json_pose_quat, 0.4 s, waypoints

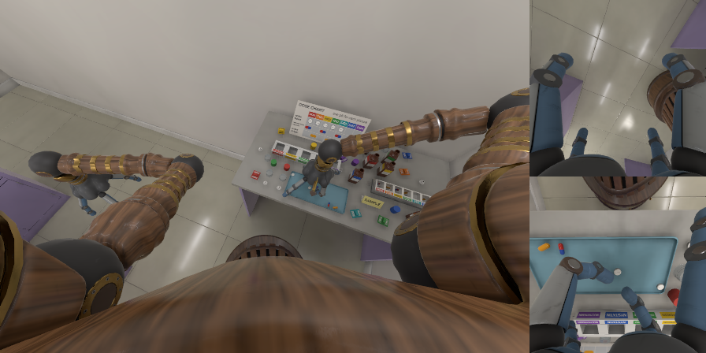R 430 -259 45, -1 0 -100, 95 32 -1, 26, tips 0 -23 163, 146 -1 158, 0 23 162, -146 0 158. L 437 651 71, 0 0 -100, 69 -73 0, 195, tips 0 110 179, 110 0 179, 0 -110 179, -110 0 179. Camera 99 -5 840, 44 -3 -90, -8 -100 0
{"right": {"position": [0.430, -0.259, 0.045], "rotation": [0.004, -0.581, -0.814, 0.003], "gripper": 0.026, "thumb": [0.000, -0.023, 0.163], "index": [0.146, -0.001, 0.158], "middle": [0.000, 0.023, 0.162], "ring": [-0.146, 0.000, 0.158]}, "left": {"position": [0.437, 0.651, 0.071], "rotation": [0.001, -0.929, -0.370, -0.001], "gripper": 0.195, "thumb": [0.000, 0.110, 0.179], "index": [0.110, 0.000, 0.179], "middle": [0.000, -0.110, 0.179], "ring": [-0.110, 0.000, 0.179]}}

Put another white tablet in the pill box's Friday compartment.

{"right": {"position": [0.429, -0.258, 0.003], "rotation": [0.003, -0.581, -0.814, 0.003], "thumb": [0.000, -0.022, 0.163], "index": [0.146, 0.000, 0.158]}}
